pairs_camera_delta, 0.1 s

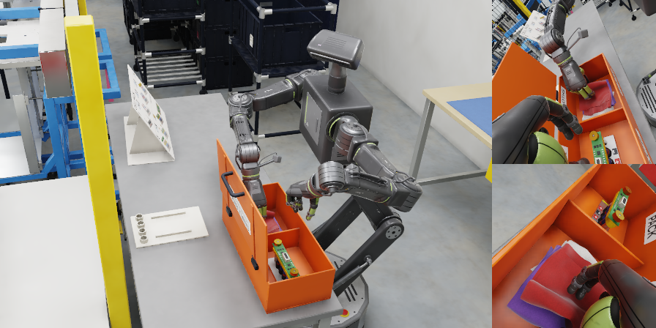R 35 173 1914, -10 71 70, 30 69 -66, 45, tips 15 17 124, 24 77 125, 6 77 125, -10 40 66, -22 39 59. L 169 141 1603, -3 83 55, 57 47 -67, 31, tips 15 -24 125, 24 -69 125, 6 -70 125, -10 -40 67, -22 -39 59. Base. Camera 1257, 3 -83 -55

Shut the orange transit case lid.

R: position x=-2 y=-3 z=+3 rotation rx=+3.5 ry=-0.5 rz=+0.9 grip=-2 thumb thumb_x=+0 thumb_y=+2 thumb_z=+0 index index_x=+0 index_y=+0 index_z=+0 middle middle_x=+0 middle_y=-1 middle_z=+0 ring ring_x=+0 ring_y=+0 ring_z=+0 little little_x=+0 little_y=+0 little_z=+0 | L: position x=+0 y=+0 z=+0 grip=+1 thumb thumb_x=+0 thumb_y=+0 thumb_z=+0 index index_x=+0 index_y=+0 index_z=+0 middle middle_x=+0 middle_y=+0 middle_z=+0 ring ring_x=+0 ring_y=+0 ring_z=+0 little little_x=+0 little_y=+0 little_z=+0 | base forward=+0 left=+0 turn_left=+0.0
